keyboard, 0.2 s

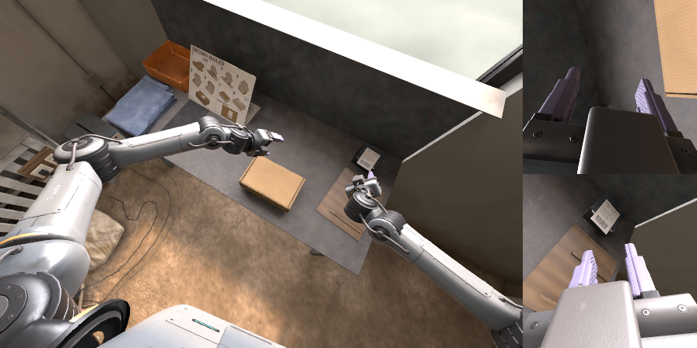R 377 686 251, 47 60 65, 74 -66 8, 37. L 44 683 385, 61 72 32, -64 69 -34, 71. Base. Camera 1807, 0 93 36, 100 0 0

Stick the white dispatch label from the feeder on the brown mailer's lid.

R> d15 r14 w4 i1 q2 l5 L> a1 r15 w14 i1 e2 l1
